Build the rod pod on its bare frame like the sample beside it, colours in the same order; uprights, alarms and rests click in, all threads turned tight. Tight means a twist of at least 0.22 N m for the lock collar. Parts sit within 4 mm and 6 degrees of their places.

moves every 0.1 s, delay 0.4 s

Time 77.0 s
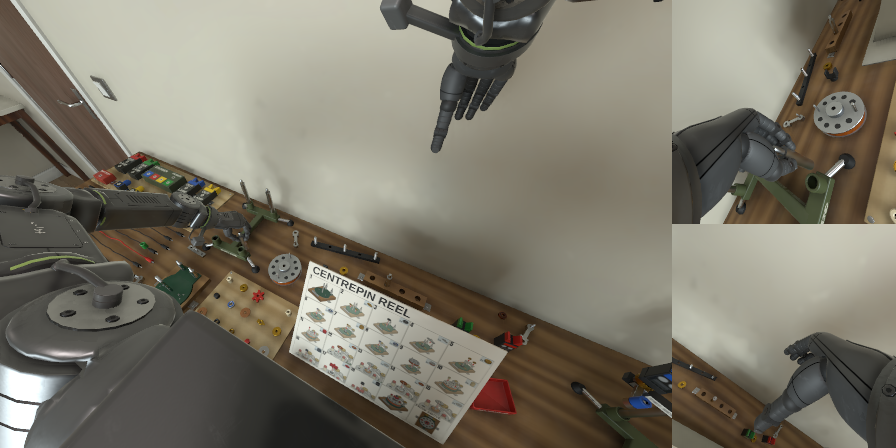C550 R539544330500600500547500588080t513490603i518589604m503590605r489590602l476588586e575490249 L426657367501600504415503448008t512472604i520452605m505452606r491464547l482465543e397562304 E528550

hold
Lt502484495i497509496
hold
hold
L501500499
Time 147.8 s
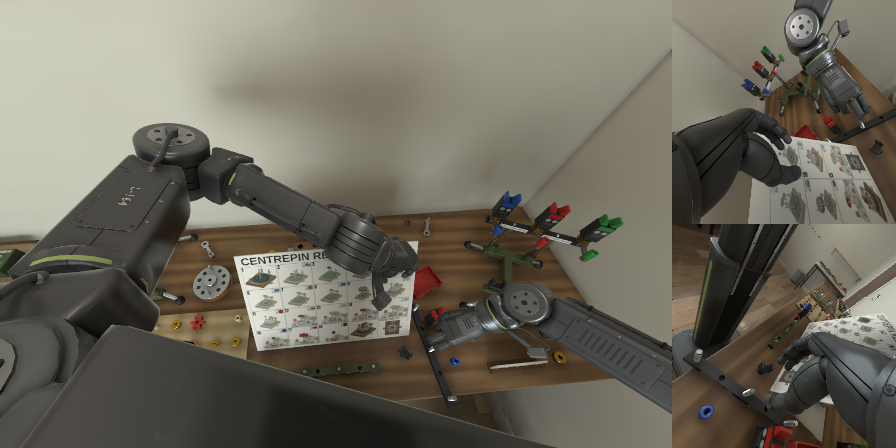C555 R565656279500600500402500479041t513512604i520566605m506566605r492534555l482533550e623583230 L531619303500600500409500458030t512482605i520440605m505439605r492466555l482467550e441564323 E513554

R499506499t500505500i500495500m500495500
R499521499
R499536499t500505500m500495500
R499546499501500500500t500503500m500499500
R499542498t500500501m500499500
R499527498t500502500i499499500m500498500
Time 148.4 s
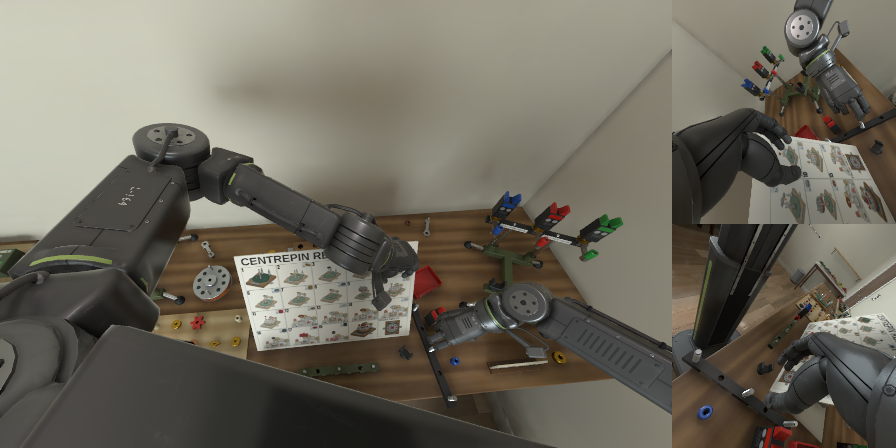C555 R565657279500600500402500479037t513514604i520563605m506564605r492534555l482533550e623583230 L531619303500600500409500458030t512482605i520440605m505439605r492466555l482467550e441564323 E513554

Rt500509499i499495500m500495499r500500498l500500499
Rt500501500i500500501m499500500r500499500l500500501
Ri500501500m500502500r500500501l500500501
Rr500500501
R499501500i500501500
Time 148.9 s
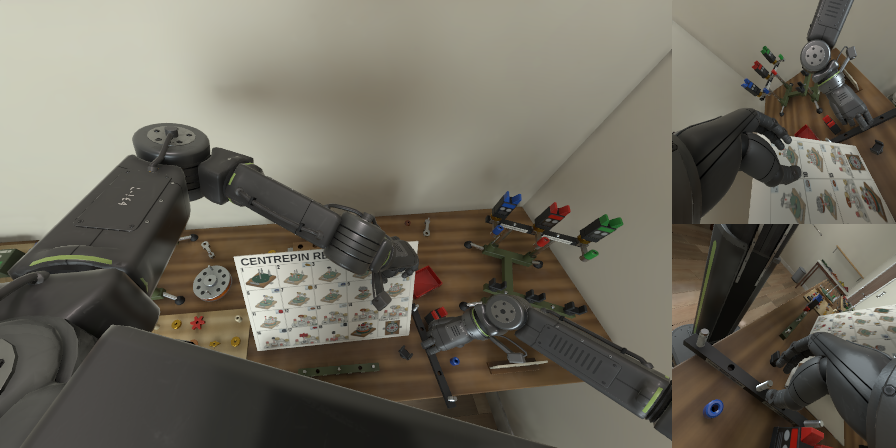C555 R565672279500600500402500478029t513518605i520560605m506560605r492534555l482533550e619591231 L531619303500600500409500458030t512482605i520440605m505439605r492466555l482467550e441564323 E513554

R499510500
R499521500
R499530499
R499533499
R499530499
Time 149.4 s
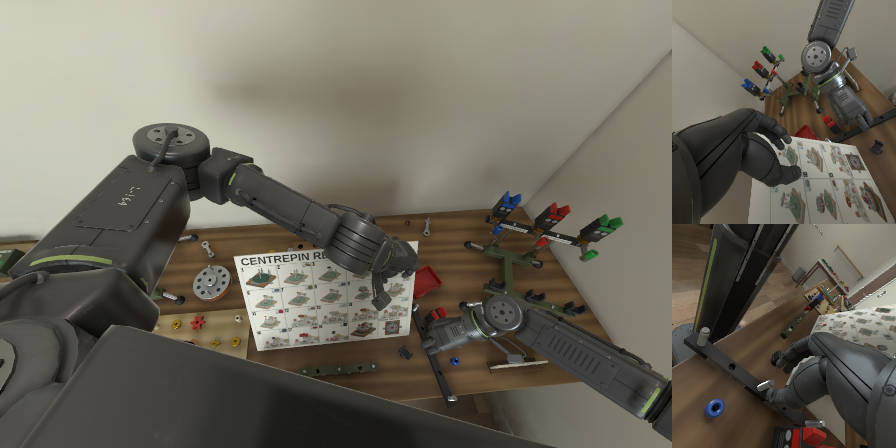C555 R565672279500600501402500479029t513519605i520560605m505561605r492534556l482533550e619591232 L531619303500600500409500458030t512482605i520440605m505439605r492466555l482467550e441564323 E513554

R499524500500500499500
R499515499
hold
hold
hold
